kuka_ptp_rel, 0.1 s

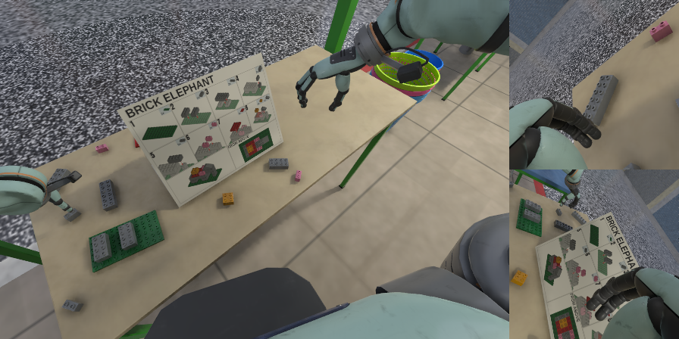R joints 80 98 -67 120 135 -62 -7, 419 -260 314, 0 0 -100, 51 86 0, 44, tips 12 11 104, 18 67 105, 3 67 105. L joints 80 74 -105 107 61 -72 135, 490 373 73, -2 0 -100, -76 -65 1, 51, tips 13 -7 105, 18 -70 105, 3 -72 105. Torso joints 269. Base. Camera 116 -22 604, 53 -19 -83, -29 -96 3

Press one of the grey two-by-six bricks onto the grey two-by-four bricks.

R: GRIP(44.1)
L: PTP_REL {A1 0.03, A2 -2.99, A3 0.96, A4 -7.87, A5 4.47, A6 -0.29, A7 -0.85}
L: GRIP(47.3)
L: SET_thumb({thumb_x 0.0, thumb_y -3.9, thumb_z 0.9})
L: SET_index({index_x 0.3, index_y 2.9, index_z -0.1})
L: SET_middle({middle_x 0.1, middle_y 1.9, middle_z -0.3})
